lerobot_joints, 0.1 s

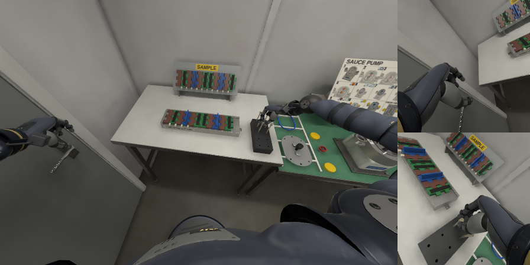R joints 60 79 -78 89 99 -35 -6, 530 -449 134, -3 17 -98, 98 18 0, 5, tips 15 36 125, 24 55 126, 6 56 126, -10 40 66, -21 40 59. L joints 79 94 -82 130 50 -48 52, 479 375 287, 26 0 -97, -97 0 -26, 29, tips 15 -17 125, 15 -77 125, 6 -44 74, -10 -40 66, -22 -39 60. Torso joints 820. Base. Head -11 52. Camera 124 -14 664, 60 -12 -79, -19 -98 0
{"right_j1.pos": 59.8, "right_j2.pos": 79.1, "right_j3.pos": -78.4, "right_j4.pos": 88.5, "right_j5.pos": 99.1, "right_j6.pos": -35.4, "right_j7.pos": -6.1, "right_grip.pos": 5, "right_thumb_x.pos": 14.9, "right_thumb_y.pos": 35.8, "right_thumb_z.pos": 125.4, "right_index_x.pos": 24.5, "right_index_y.pos": 54.9, "right_index_z.pos": 126.2, "right_middle_x.pos": 6.0, "right_middle_y.pos": 55.8, "right_middle_z.pos": 126.4, "right_ring_x.pos": -9.5, "right_ring_y.pos": 40.4, "right_ring_z.pos": 65.5, "right_little_x.pos": -21.5, "right_little_y.pos": 39.6, "right_little_z.pos": 59.2, "left_j1.pos": 79.1, "left_j2.pos": 94.4, "left_j3.pos": -82.1, "left_j4.pos": 130.3, "left_j5.pos": 50.3, "left_j6.pos": -48.0, "left_j7.pos": 51.9, "left_grip.pos": 30, "left_thumb_x.pos": 15.1, "left_thumb_y.pos": -16.8, "left_thumb_z.pos": 124.6, "left_index_x.pos": 14.9, "left_index_y.pos": -76.9, "left_index_z.pos": 125.0, "left_middle_x.pos": 6.5, "left_middle_y.pos": -43.7, "left_middle_z.pos": 74.1, "left_ring_x.pos": -10.0, "left_ring_y.pos": -40.0, "left_ring_z.pos": 65.8, "left_little_x.pos": -21.6, "left_little_y.pos": -39.5, "left_little_z.pos": 59.7, "t1.pos": 819.5, "forward.pos": 0.0, "left.pos": 0.0, "turn_left.pos": 0.0, "pan.pos": -11.2, "tilt.pos": 52.0}

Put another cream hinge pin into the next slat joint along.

{"right_j1.pos": 59.8, "right_j2.pos": 79.1, "right_j3.pos": -78.4, "right_j4.pos": 88.5, "right_j5.pos": 99.1, "right_j6.pos": -35.4, "right_j7.pos": -6.1, "right_grip.pos": 0, "right_thumb_x.pos": 16.0, "right_thumb_y.pos": 42.0, "right_thumb_z.pos": 122.2, "right_index_x.pos": 23.5, "right_index_y.pos": 52.7, "right_index_z.pos": 124.2, "right_middle_x.pos": 6.0, "right_middle_y.pos": 53.5, "right_middle_z.pos": 124.2, "right_ring_x.pos": -9.5, "right_ring_y.pos": 40.4, "right_ring_z.pos": 62.5, "right_little_x.pos": -21.5, "right_little_y.pos": 39.6, "right_little_z.pos": 57.2, "left_j1.pos": 79.1, "left_j2.pos": 94.4, "left_j3.pos": -82.1, "left_j4.pos": 130.3, "left_j5.pos": 50.3, "left_j6.pos": -48.0, "left_j7.pos": 51.9, "left_grip.pos": 30, "left_thumb_x.pos": 15.1, "left_thumb_y.pos": -16.5, "left_thumb_z.pos": 124.4, "left_index_x.pos": 14.9, "left_index_y.pos": -76.8, "left_index_z.pos": 125.0, "left_middle_x.pos": 6.5, "left_middle_y.pos": -43.7, "left_middle_z.pos": 74.2, "left_ring_x.pos": -10.0, "left_ring_y.pos": -40.1, "left_ring_z.pos": 65.6, "left_little_x.pos": -21.1, "left_little_y.pos": -39.6, "left_little_z.pos": 59.5, "t1.pos": 819.5, "forward.pos": 0.1, "left.pos": 0.0, "turn_left.pos": 0.0, "pan.pos": -11.2, "tilt.pos": 52.0}
